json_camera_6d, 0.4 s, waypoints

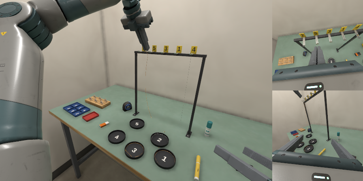R 304 188 377, -31 -19 93, 92 20 35, 128. L 52 -220 627, 36 54 76, 82 21 -54, 2. Head 38 22. Camera 518, 0 -93 -38
{"right": {"position": [0.304, 0.188, 0.377], "rotation": [0.255, -0.961, -0.111, 0.915, 0.203, 0.349], "gripper": 0.128}, "left": {"position": [0.052, -0.220, 0.627], "rotation": [0.451, -0.812, 0.369, 0.817, 0.211, -0.536], "gripper": 0.002}, "head": [0.670, 0.383]}

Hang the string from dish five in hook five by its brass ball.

{"right": {"position": [0.304, 0.188, 0.377], "rotation": [0.254, -0.961, -0.112, 0.915, 0.201, 0.349], "gripper": 0.128}, "left": {"position": [0.054, -0.223, 0.629], "rotation": [0.449, -0.815, 0.366, 0.818, 0.211, -0.534], "gripper": 0.003}, "head": [0.670, 0.383]}
